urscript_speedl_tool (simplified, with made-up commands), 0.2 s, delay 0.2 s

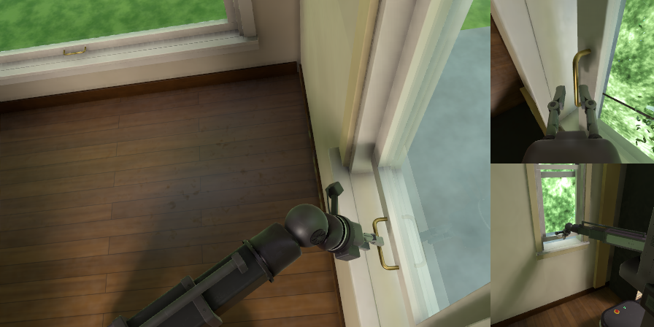R 145 858 256, 66 75 4, 75 -66 5, 21. Camera 1735, -11 88 46, 99 12 0

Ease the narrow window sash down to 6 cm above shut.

speedl(in_tool([0.002, -0.134, -0.131, -0.01, 0.02, 0.01]), a=5)
rq_move(30)
